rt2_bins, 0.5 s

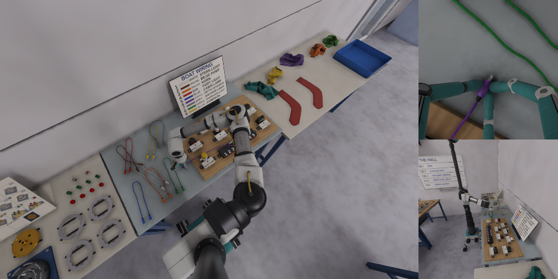R 441 -120 3, 0 0 -100, 100 4 0, 8, tips 0 -16 199, 7 5 198, -6 5 198. Base. Camera 33 -45 1101, 38 -27 -89, -59 -81 0

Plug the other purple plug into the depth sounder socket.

0 128 128 128 128 128 128 255 128 120 131 128 133 129 126 134 130 128 128 128
